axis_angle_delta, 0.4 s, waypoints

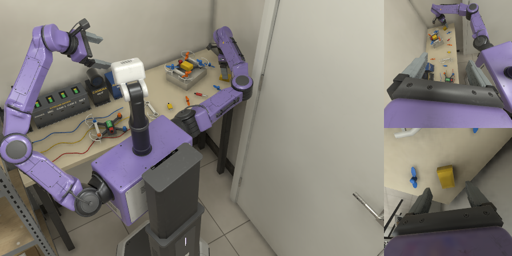R 273 -737 55, -19 -8 -98, 42 -91 0, 82. L 306 -63 512, -6 -78 -63, -86 36 -37, 94. Base. Camera -637 470 1318, 46 -48 -75, -71 -71 2

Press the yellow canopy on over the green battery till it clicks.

right position: 0.7 0.3 -1.3; gripper: 5.4
left position: 0.0 0.0 0.0
base: 0.0 0.0 0.0
